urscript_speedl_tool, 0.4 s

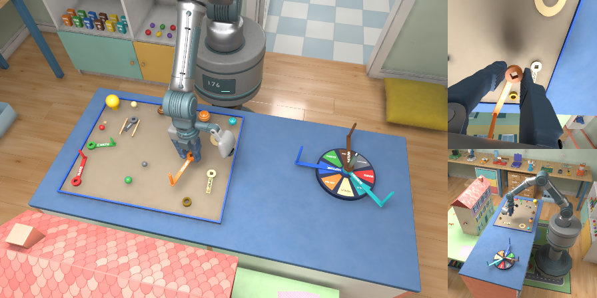R -104 905 580, 9 100 -3, 94 -9 -34, 30. Base. Camera 1009, -1 83 56, 100 1 0

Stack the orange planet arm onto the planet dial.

speedl(in_tool([0.070, 0.229, -0.011, 0.00, -0.01, 0.22]), a=5)
rq_move(197)
set_base([0.000, 0.000, 0.000])
